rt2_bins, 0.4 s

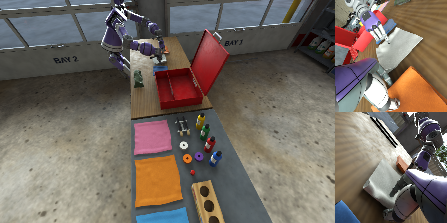R 431 -397 878, 25 9 -96, 1 100 9, 20, tips 15 23 125, 15 71 125, 6 43 74, -10 41 66. L 497 -183 876, 25 3 -97, 0 100 3, 20, tips 15 -22 124, 15 -72 125, 6 -43 74, -10 -40 66. Base. Camera 262 -1851 1734, 10 64 -76, 98 -18 -2

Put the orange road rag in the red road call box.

0 128 128 128 128 129 128 255 129 142 124 130 114 124 128 128 124 128 128 124 128 128 127 128 128 128 255 129 113 124 130 142 125 128 128 125 128 128 124 128 128 128
